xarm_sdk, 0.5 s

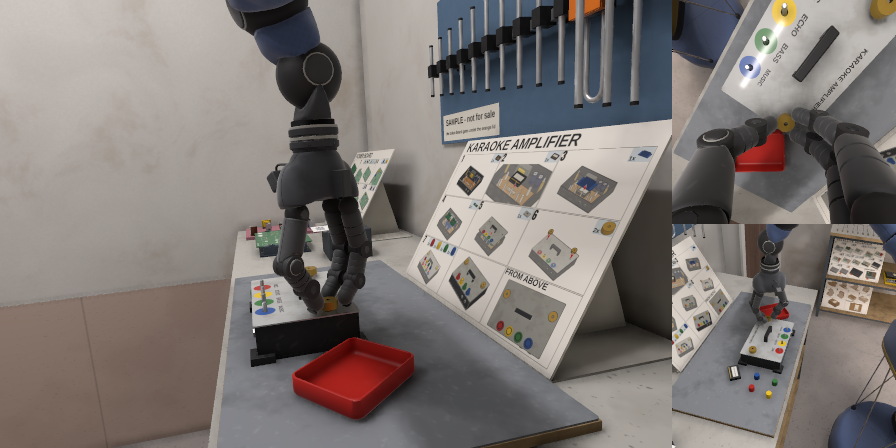R 631 -152 86, 0 0 -100, 95 31 0, 16, tips 0 -20 177, 15 19 178, -15 19 178. Base. Camera 419 -614 252, 45 88 -16, 88 -46 -7
arm.set_servo_cartesian([631.4, -151.6, 85.6, 179.9, -0.2, 108.2])
arm.set_gripper_position(91)
arm.move_thumb(0.0, -20.1, 176.6)
arm.move_index(15.2, 18.8, 177.9)
arm.move_middle(-15.2, 18.6, 178.2)
base.move(0.0, 0.0, 0.0)

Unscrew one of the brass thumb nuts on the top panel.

arm.set_servo_cartesian([630.5, -152.1, 85.5, 179.9, -0.3, 109.7])
arm.set_gripper_position(0)
arm.move_thumb(0.0, -11.3, 174.0)
arm.move_index(15.2, 12.7, 176.4)
arm.move_middle(-15.2, 11.9, 176.8)
